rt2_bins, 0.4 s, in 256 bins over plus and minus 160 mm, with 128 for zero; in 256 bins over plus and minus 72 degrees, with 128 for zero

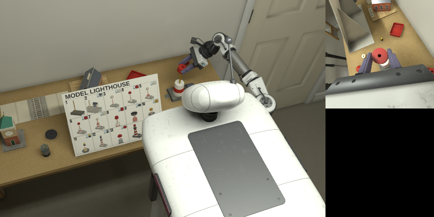R 690 -159 197, 12 70 -71, 98 -18 0, 42. Base. Camera -449 451 1548, 55 -26 -79, -33 -94 7

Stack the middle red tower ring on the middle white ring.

0 128 128 103 128 128 128 179 128 128 128
